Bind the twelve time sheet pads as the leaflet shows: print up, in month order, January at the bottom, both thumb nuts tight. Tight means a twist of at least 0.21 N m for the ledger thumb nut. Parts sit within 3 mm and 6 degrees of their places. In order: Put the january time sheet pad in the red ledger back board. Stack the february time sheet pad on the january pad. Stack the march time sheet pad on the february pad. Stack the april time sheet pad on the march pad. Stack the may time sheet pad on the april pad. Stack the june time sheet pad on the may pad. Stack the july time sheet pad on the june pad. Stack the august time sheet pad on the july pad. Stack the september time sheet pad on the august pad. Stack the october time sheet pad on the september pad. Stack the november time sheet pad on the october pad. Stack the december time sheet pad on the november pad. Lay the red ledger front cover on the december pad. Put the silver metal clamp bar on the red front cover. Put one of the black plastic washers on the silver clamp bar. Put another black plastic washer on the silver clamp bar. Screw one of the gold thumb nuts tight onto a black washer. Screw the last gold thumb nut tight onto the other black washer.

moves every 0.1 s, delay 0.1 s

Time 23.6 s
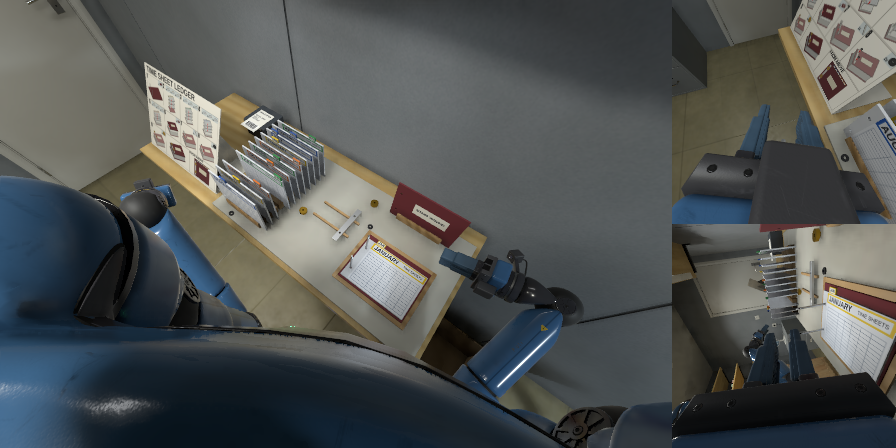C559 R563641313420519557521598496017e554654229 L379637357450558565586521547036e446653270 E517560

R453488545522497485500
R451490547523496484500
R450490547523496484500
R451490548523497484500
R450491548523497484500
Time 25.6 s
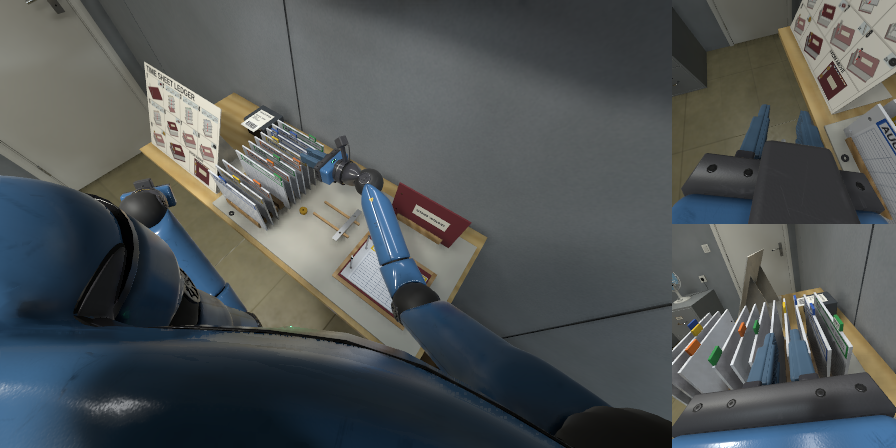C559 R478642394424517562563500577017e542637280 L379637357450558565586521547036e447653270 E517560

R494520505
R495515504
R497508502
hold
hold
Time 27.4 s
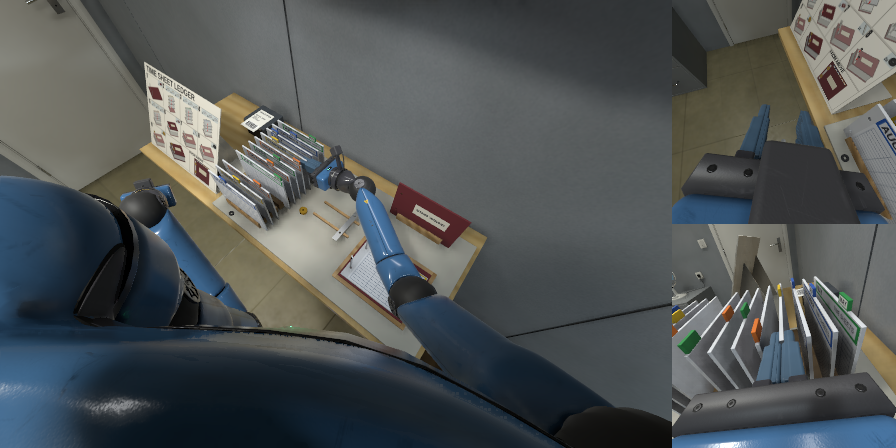C559 R475651396424517563564500577004e541635283 L379637357450558565586521547036e447653270 E517560

R506467495
R511460491
R520463483
R530472475
R541479467
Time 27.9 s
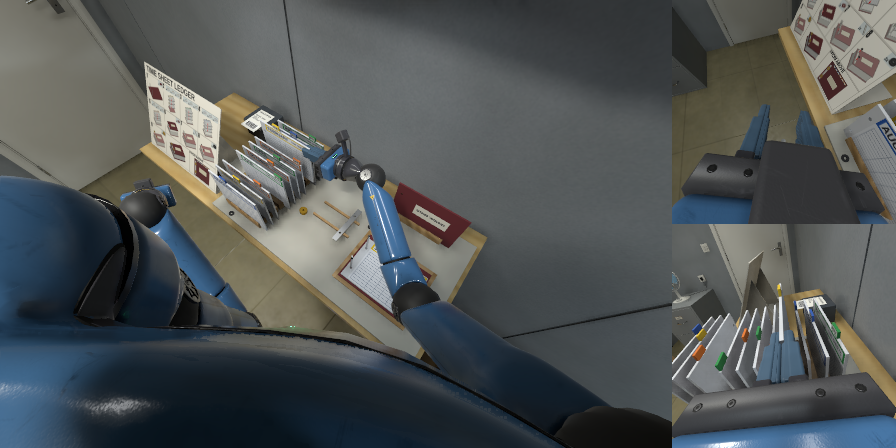C559 R481635392424518563564500577004e544638279 L379637357450558565586521547036e447653269 E517560

R548482462
R552483459
R553483457
R549485460
R544487464499500501500
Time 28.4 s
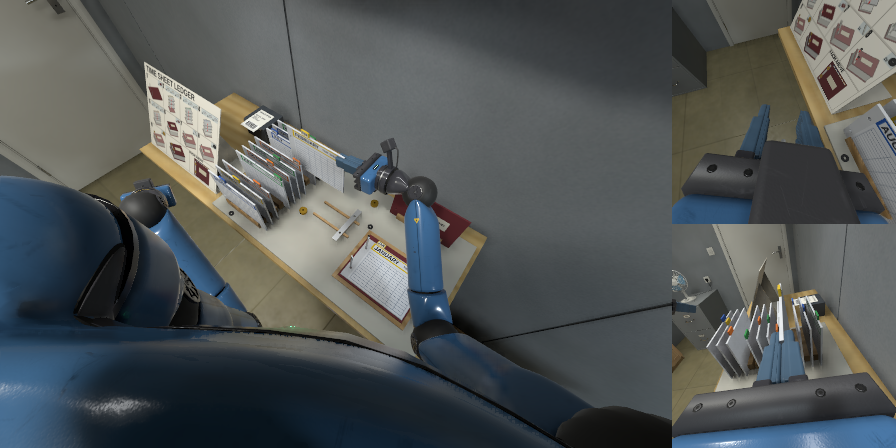C559 R507624371424518563564500577004e554648262 L379637357450558565586521547036e446653270 E517560

R539493466494500505500
R534499466488501510500
R532505465480502514500
R530509464475502517500
R530511463472503520500
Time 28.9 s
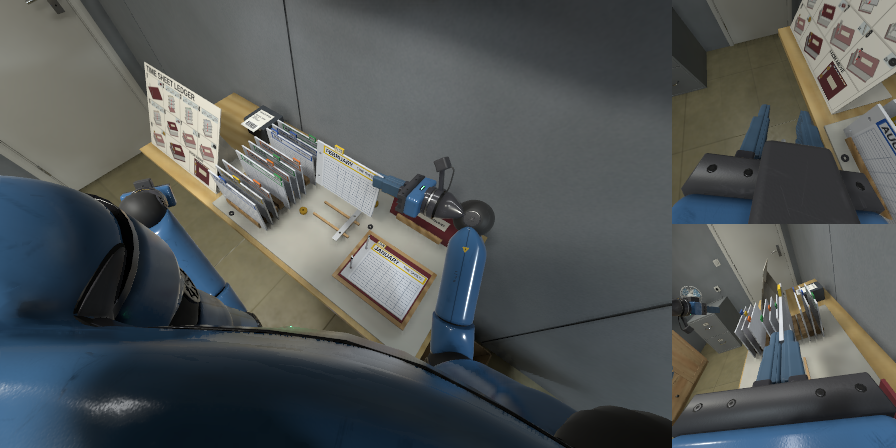C559 R528622351423520561564523573004e559652248 L379637357450558565586521547036e447653269 E517560

R530512462471503520500
R530512462471503520500
R531512462471503520500
R531512462471503520500
R530511463471503520500
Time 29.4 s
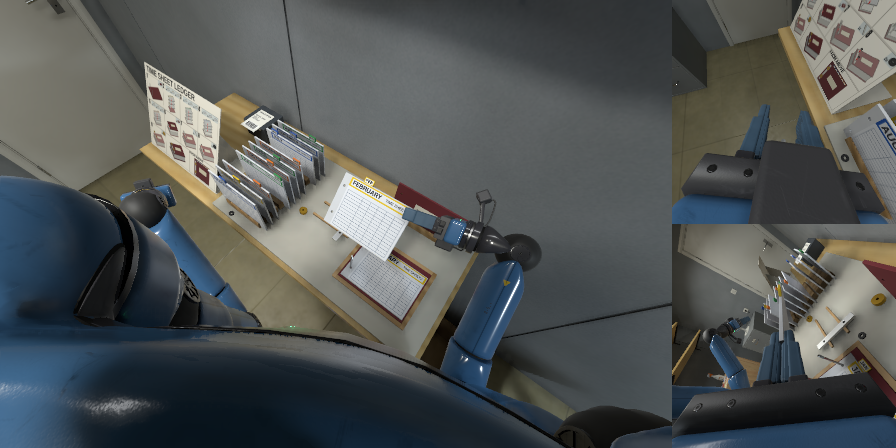C559 R544629330419522554548577542004e559653236 L379637357450558565586521547036e447653270 E517560

R528511464472503520500
R526511467475503518500
R521516475480502514500
R515521482486501510500
R508526490492500506500
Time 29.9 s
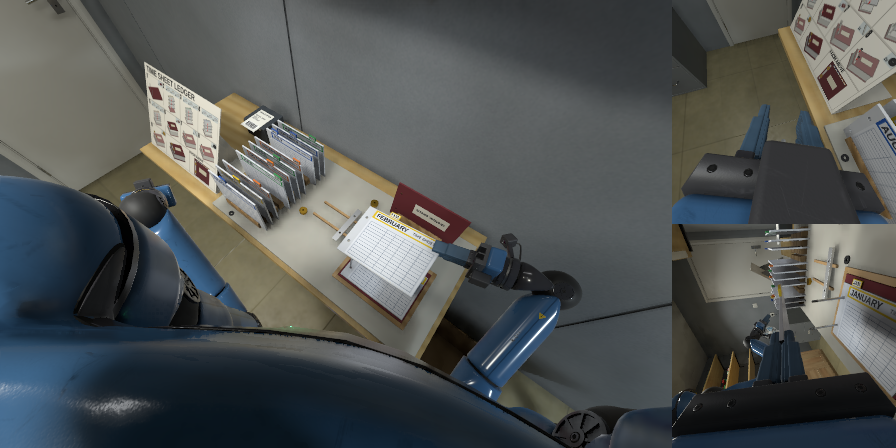C559 R559636312415519549520598497004e556654230 L379637357450558565586521547036e447653270 E517560

R503527495496500503500
R501523498
R501518500
R500513500
R500510500
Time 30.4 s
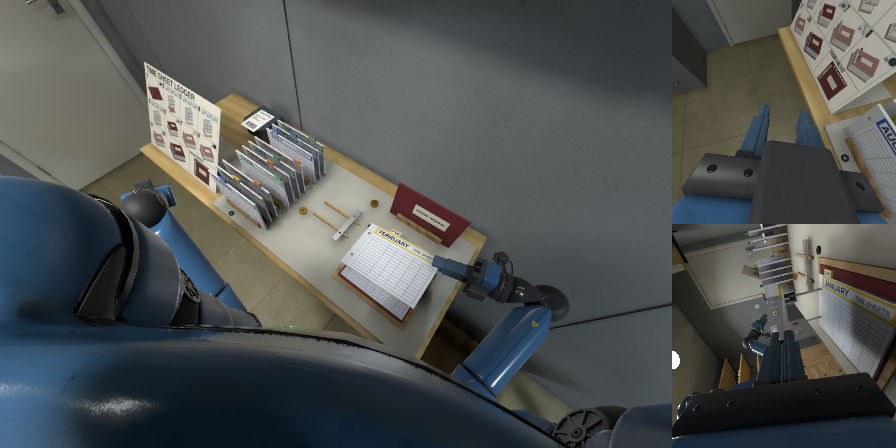C559 R561649309414518548514598489004e553654228 L379637357450558565586521547036e447653270 E517560

R500508500500500501500
R500506500
R500503500
hold
hold
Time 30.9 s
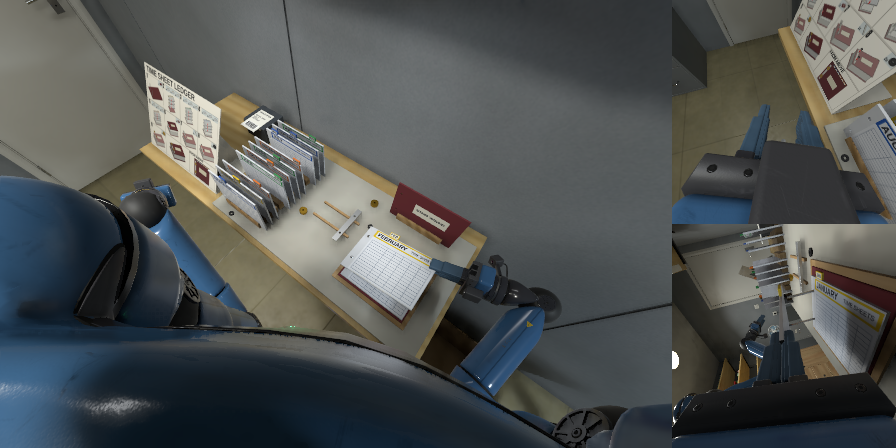C559 R561653309414518548514598489004e553654227 L379637357450558565586521547036e447653270 E517560

R500507499
R500515499501500501500
R500521500
R500524500
R500525500500500501500
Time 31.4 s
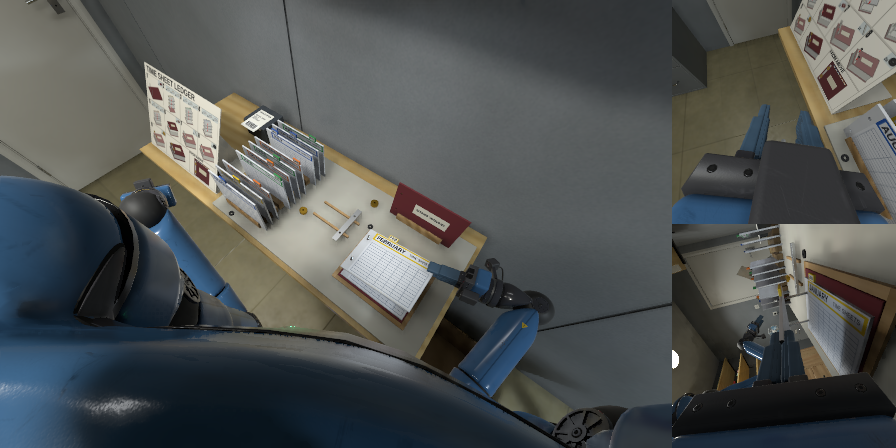C559 R561659309414516548513599490004e552654227 L379637357450558565586521547036e447653270 E517560

R500525499
R500521499
R500515500
R500507500
hold
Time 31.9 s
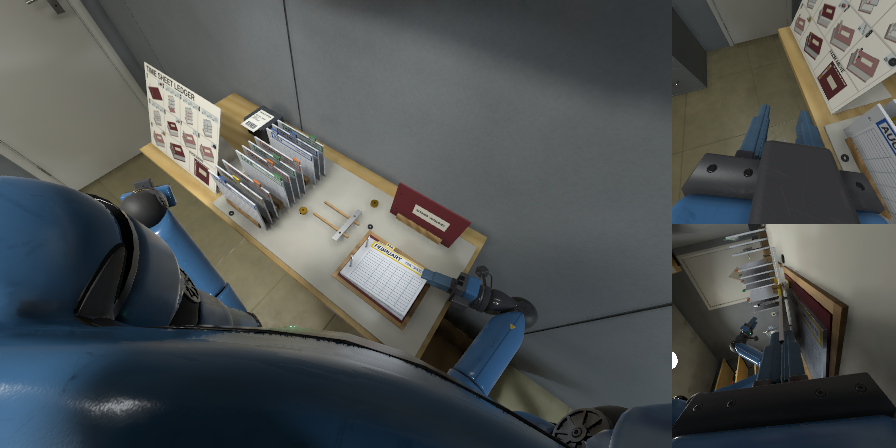C559 R561671309414516548512599490004e552654227 L379637357450558565586521547036e447653270 E517560

R500500500501500501500
hold
hold
R500499500500500500540
R500499500500500500540
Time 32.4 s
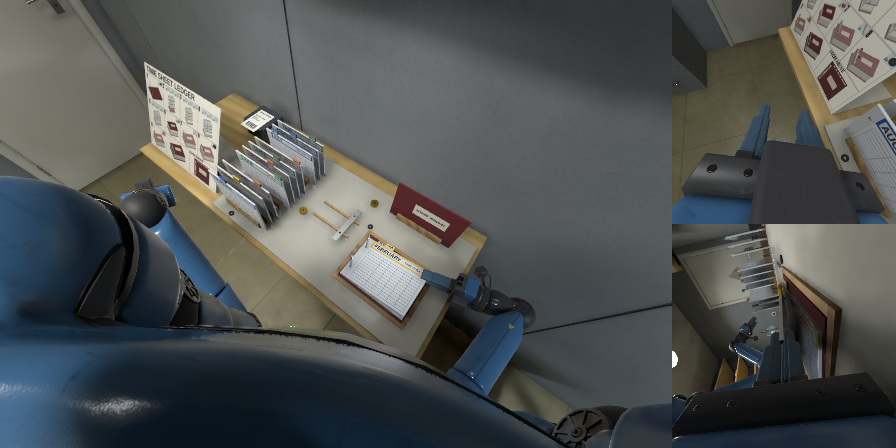C559 R561672309414515548512599490004e552654227 L379637357450558565586521547036e447653270 E517560

R500499499500500500540
R500499499500500500540
R500500500500500501531
hold
R500500500500500500500
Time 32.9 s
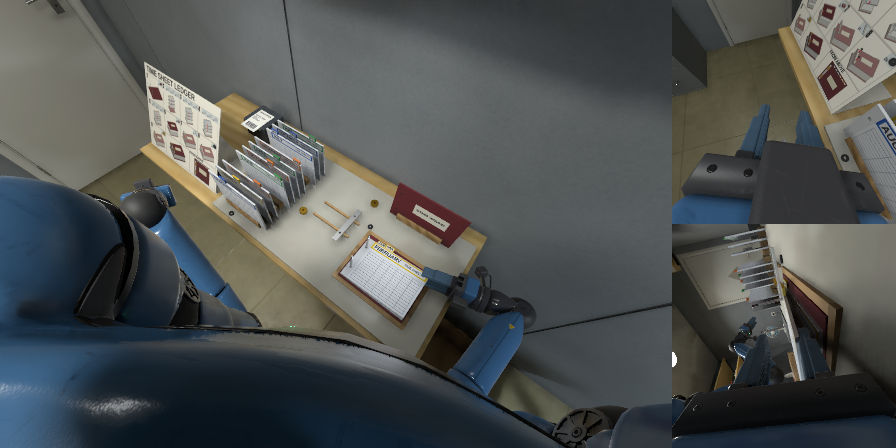C559 R561672309414515548512599490044e552654227 L379637357450558565586521547036e447653270 E517560

hold
R501499499
R508498495500503500500
R514497491500506500500
R516497489500507500500
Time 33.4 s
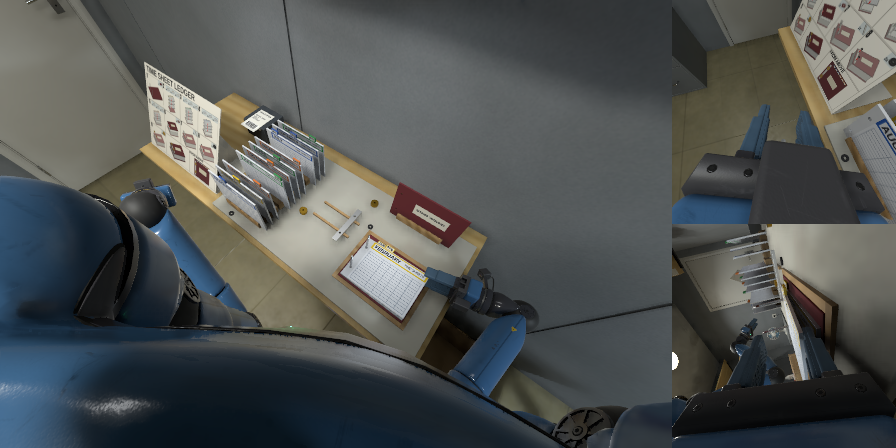C559 R563671307415515551512599490047e552654227 L379637357450558565586521547036e447653269 E517560

R514498490500506500500
R508499494
R502500499500501500500
hold
R500500500
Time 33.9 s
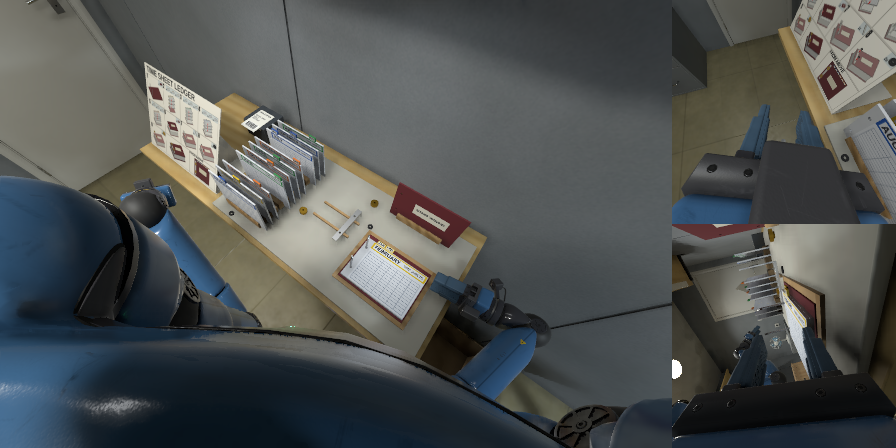C559 R568671304419515557511599489047e549653226 L379637357450558565586521547036e447653270 E517560

R500498500500500500470
R500492500
R501486500
R501478501
R502469503
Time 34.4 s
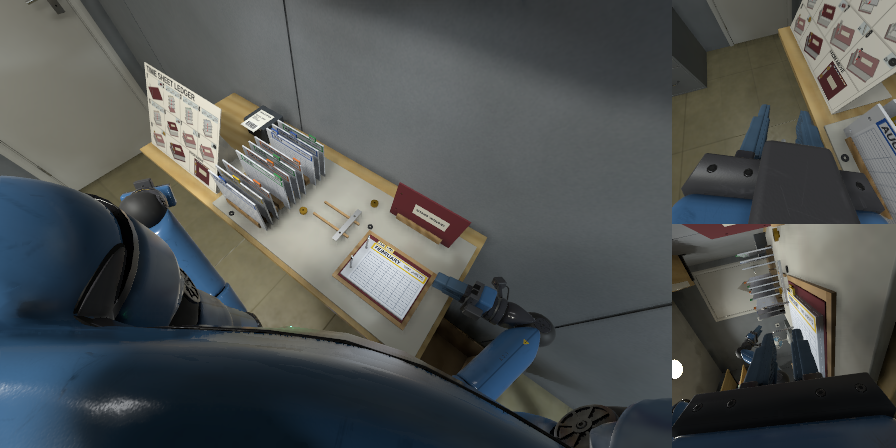C559 R568666304419515557511599489017e549653226 L379637357450558565586521547036e447653270 E517560

R501457505501500500500
R497449508502500499500
R482452513507499495500
R464461518513497491500
R449475520517497488500
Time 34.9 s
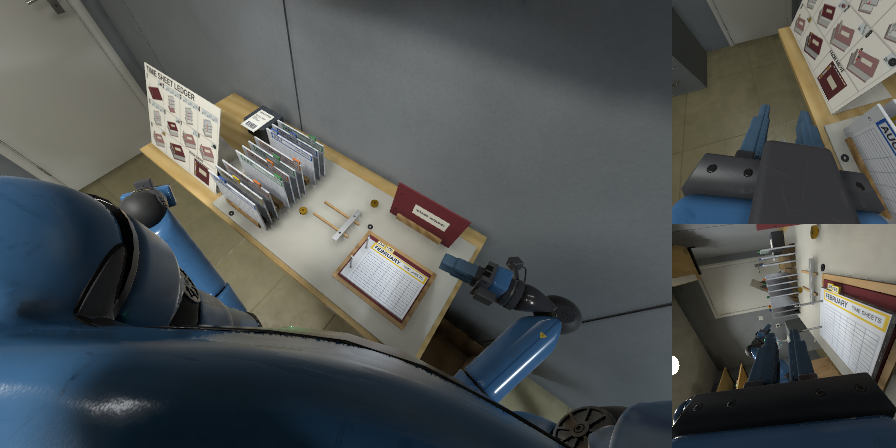C559 R563643309420517557517598496017e551654227 L379637357450558565586521547036e446653270 E517560

R441488522520497486500
R436494523521497485500
R435495523522497484500
R435495523522497484500
R435496523522497484500
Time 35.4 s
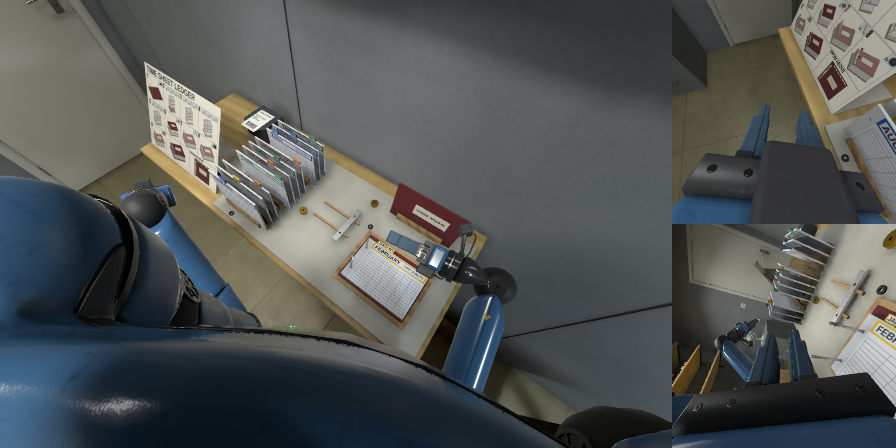C559 R530636322421518558543584533017e550653218 L379637357450558565586521547036e447653270 E517560

R434496523522496484500
R434496524522496484500
R434495524522497484500
R434495524522497484500
R435496523521497484500
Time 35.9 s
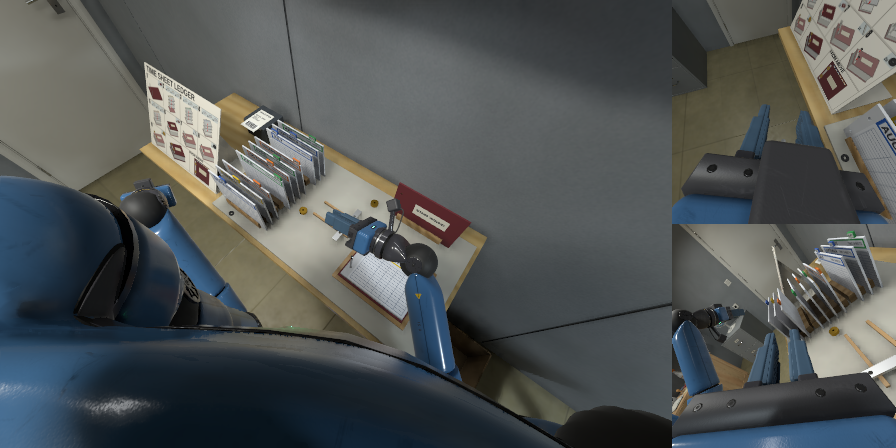C559 R494634336422518560560548564017e556654226 L379637357450558565586521547036e447653270 E517560

R438496522520497484500
R445497519518497486500
R452499518515497488500
R458504518512498491500
R461508519509499493500
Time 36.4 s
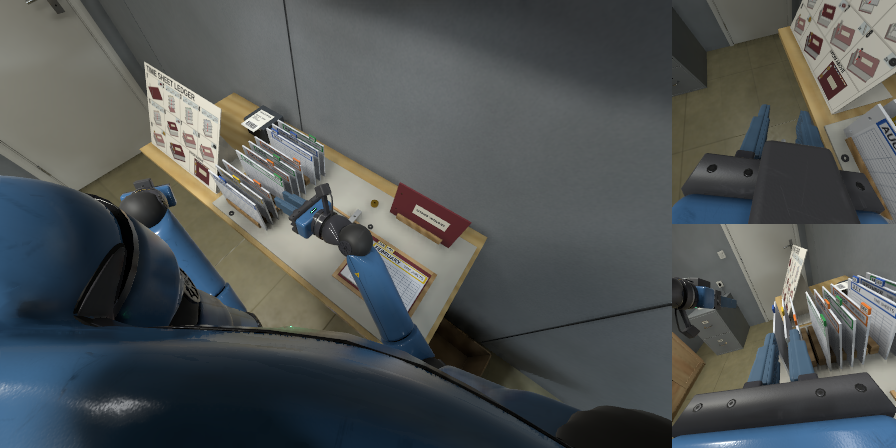C559 R464632348423518562564509576017e547652245 L379637357450558565586521547036e447653270 E517560

R467514519506499496500
R473519519
R480522515500500499500
R487523510
R491523507
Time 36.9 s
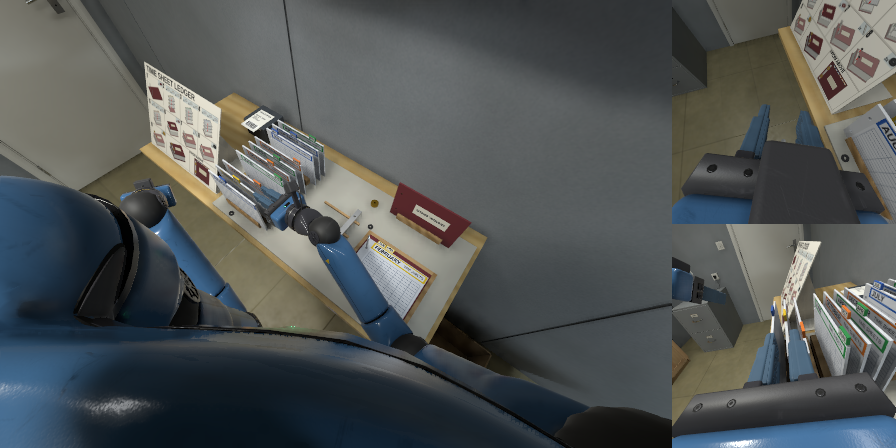C559 R449640357424517562563501577017e538648256 L379637357450558565586521547036e447653269 E517560

R493522506
R494519505
R495516504
R497510502
hold
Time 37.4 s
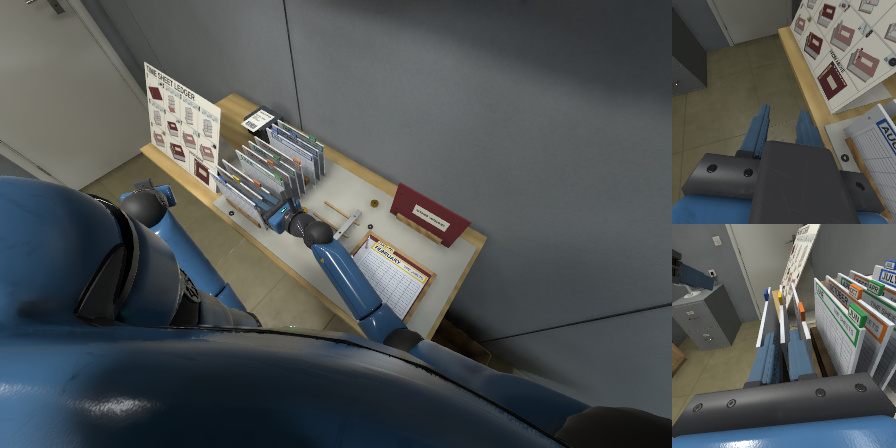C559 R445651360424517562563500577017e536647258 L379637357450558565586521547036e447653270 E517560

hold
hold
R500500500500500500483
R500500500
hold
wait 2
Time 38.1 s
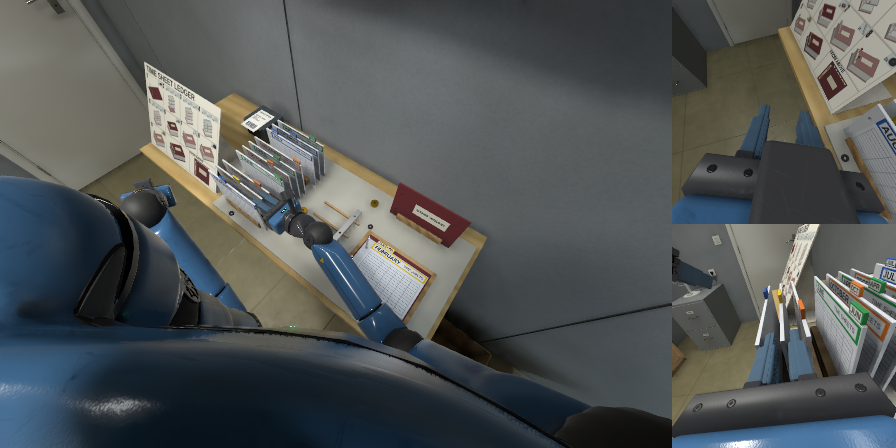C559 R445651360424518562563500577014e536647258 L379637357450558565586521547036e447653270 E517560

hold
hold
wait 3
R501490498
R503479497
R506466495
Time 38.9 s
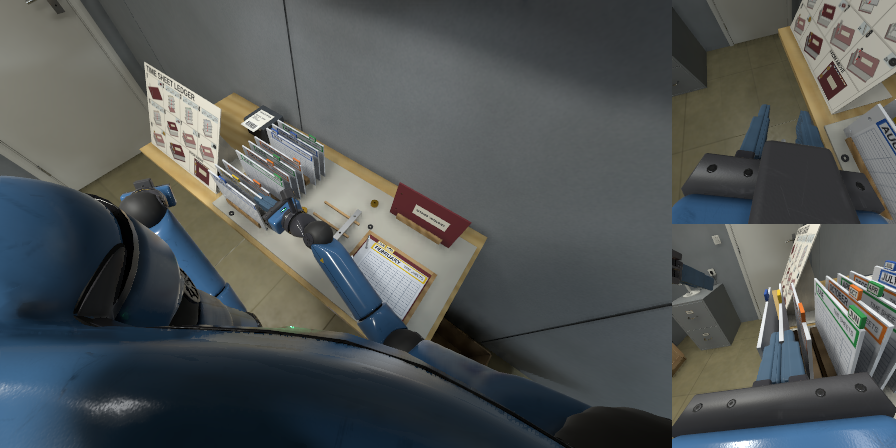C559 R446648360424518562563500577004e536647258 L379637357450558565586521547036e447653269 E517560

R511459491
R521463483
R530472475
R541479468
R549482462
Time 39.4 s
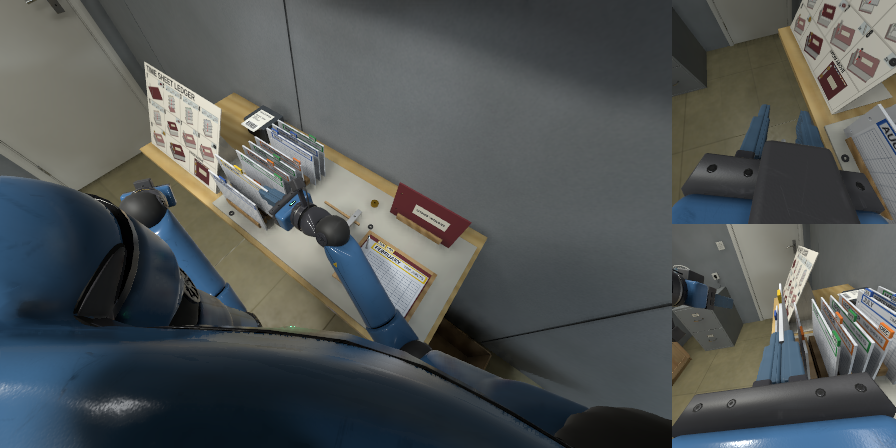C559 R457631350424518562563500577004e540649253 L379637357450558565586521547036e447653269 E517560

R552483458
R552483457
R549484460
R545487466499500502500
R543493473494501505500
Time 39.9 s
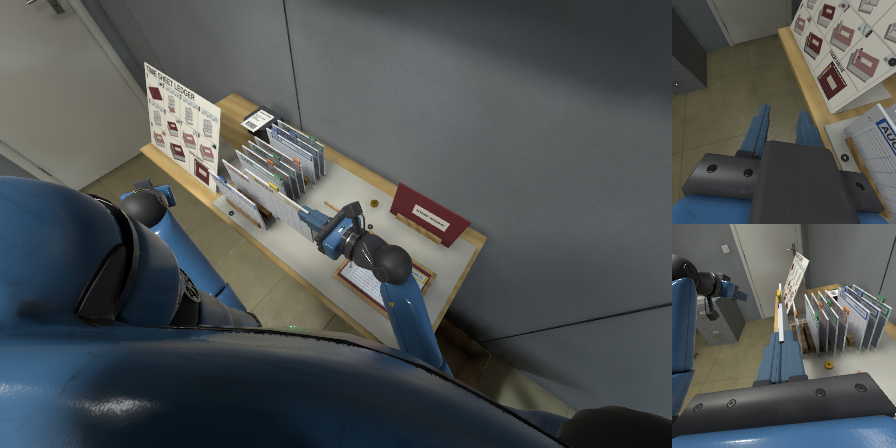C559 R484622328424518562563501577004e555654231 L379637357450558565586521547036e446653270 E517560

R544499480488502509500
R547505486481502513500
R550510490475503517500
R552512492472504519500
R553512492471504520500
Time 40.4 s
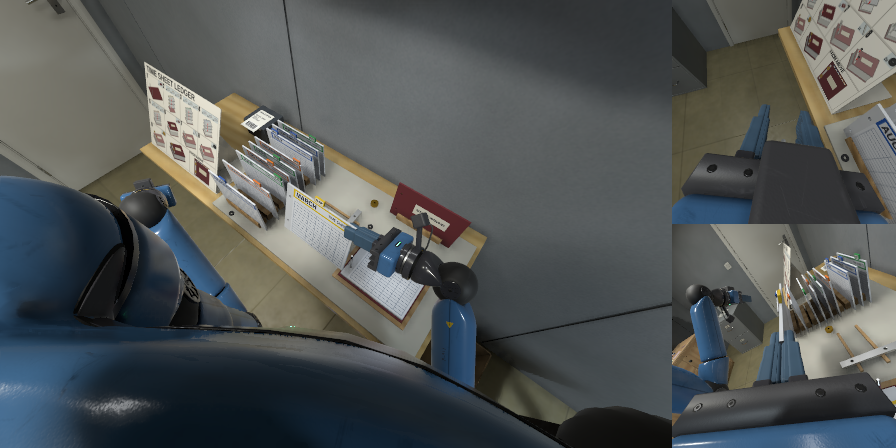C559 R510624318422521558561540568004e556653216 L379637357450558565586521547036e447653270 E517560

R554511492471504520500
R554511492471503520500
R554511492471503520500
R554512492471504520500
R551511492472504519500
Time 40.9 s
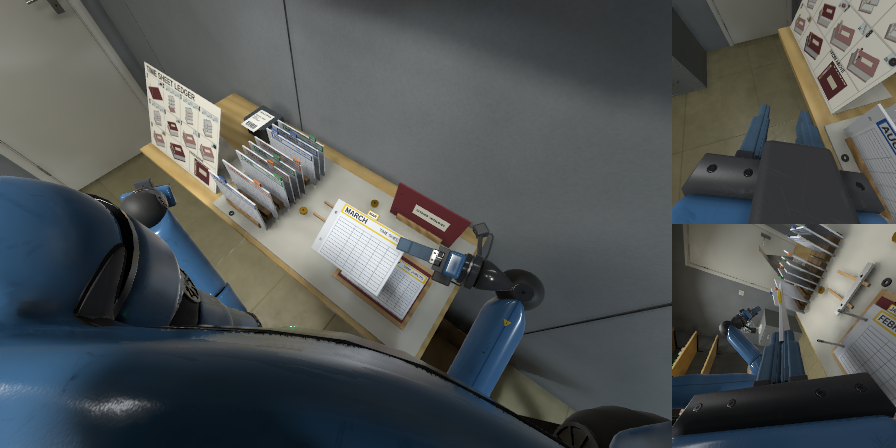C559 R540631313417521552539588528004e550653220 L379637357450558565586521547036e447653270 E517560

R546511493474503518500
R537516494480502514500
R526521496486502510500
R515525498492501506500
R507527499496500503500
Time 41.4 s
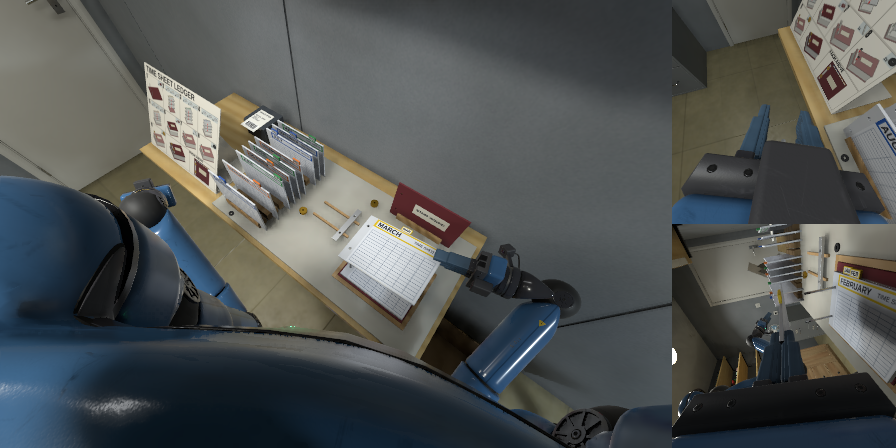C559 R559640309414518548515598491004e554654229 L379637357450558565586521547036e446653270 E517560

R503524500
R501518500
R500513500
R500510500
R500508500
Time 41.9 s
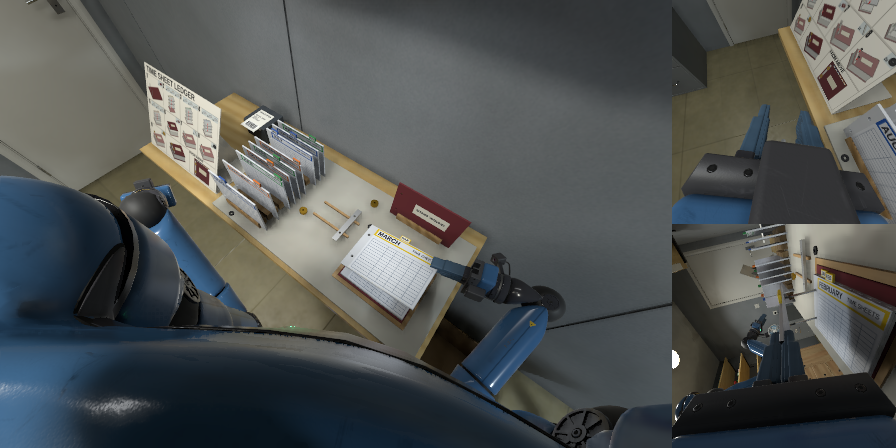C559 R561651309414518548514598489004e553654228 L379637357450558565586521547036e447653270 E517560

R500507500
R500503500500500500500
hold
hold
R500507500
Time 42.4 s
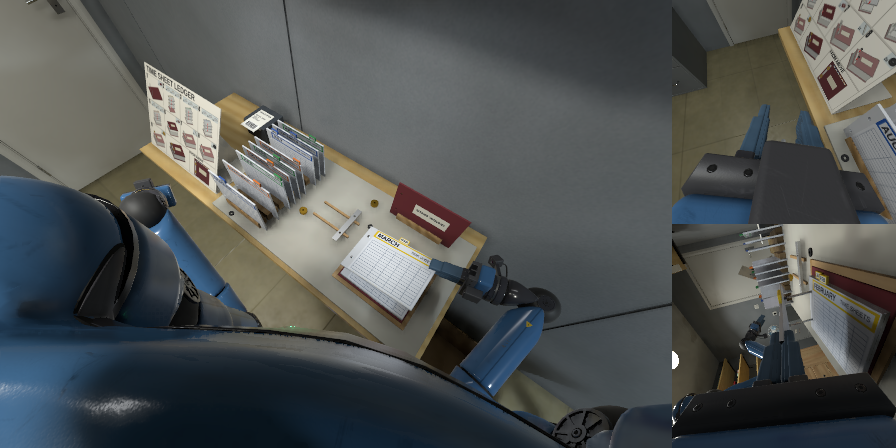C559 R561653309414518548514598489004e553654227 L379637357450558565586521547036e447653270 E517560

R500515500501500502500
R500521499
R500524499501500502500
R500525499
R500524499501500501500
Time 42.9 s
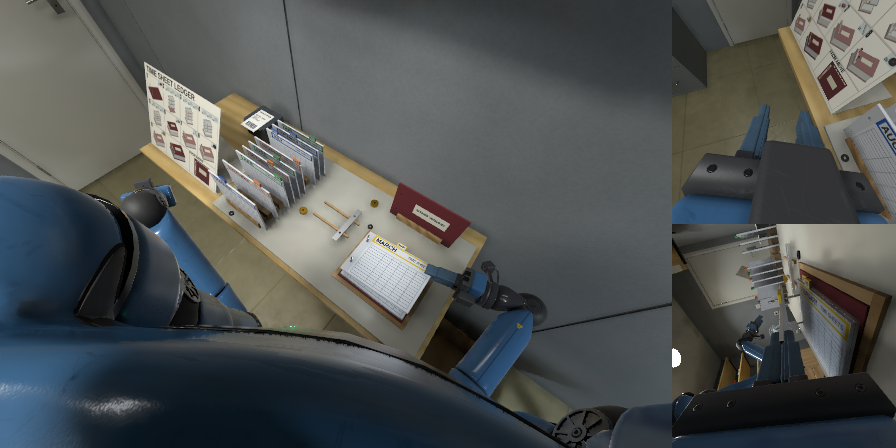C559 R561663309414514548511599491004e552654227 L379637357450558565586521547036e447653270 E517560

R500520500501500501500
R500515500
R500508500
hold
hold
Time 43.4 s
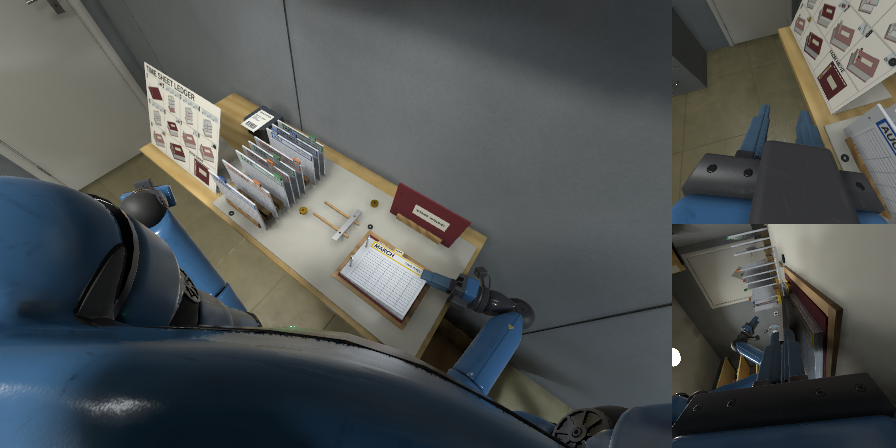C559 R561672309414514549511599491004e552654227 L379637357450558565586521547036e447653270 E517560

hold
R500499500500500501532
hold
hold
hold
hold
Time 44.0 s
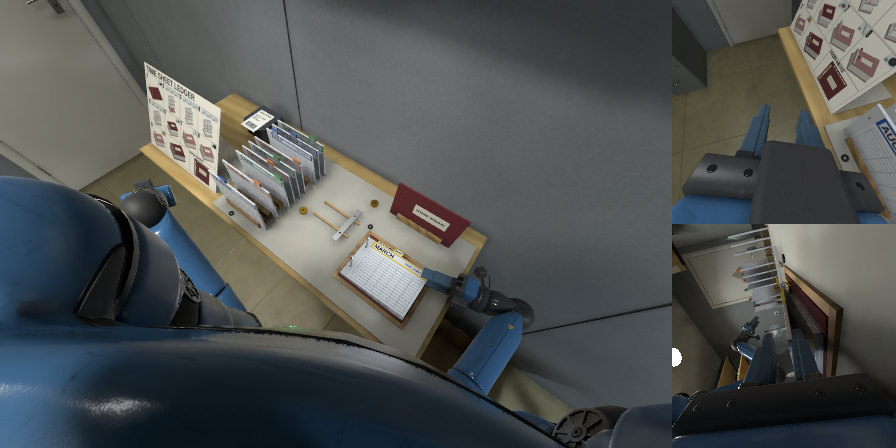C559 R561671309414513549510599491030e552654227 L379637357450558565586521547036e447653270 E517560

hold
R504499497500502500500
R512498492500505500500
R516498489500506500500
R515498489500506500500
